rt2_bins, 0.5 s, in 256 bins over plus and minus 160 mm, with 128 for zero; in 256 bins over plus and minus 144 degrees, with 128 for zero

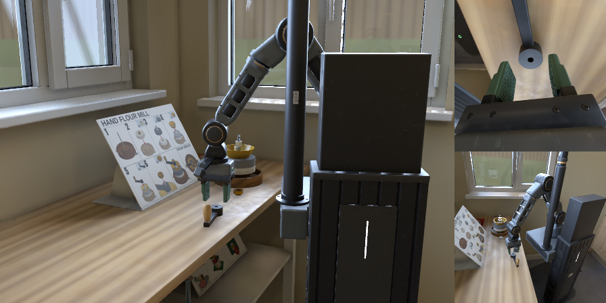R 33 383 836, 0 -1 -100, 12 99 -1, 50. Base. Camera -1286 192 1274, 97 12 -22, 12 -99 0

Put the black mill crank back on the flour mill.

0 128 128 100 128 128 128 120 128 128 128
